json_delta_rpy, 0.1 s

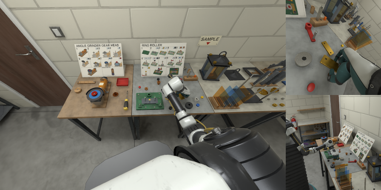R 405 -496 51, 0 0 -100, -5 -100 0, 16, tips 17 25 107, 17 67 108, 6 45 63, -10 43 56, -22 42 51. Base. Head -22 52. Camera 62 -34 701, 57 -23 -79, -38 -93 0

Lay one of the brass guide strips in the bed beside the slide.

{"arm": {"position": {"x": 0.0, "y": 12.1, "z": 4.2}, "rotation": {"roll": 0.1, "pitch": 0.1, "yaw": -0.5}, "grip": 0.01}}
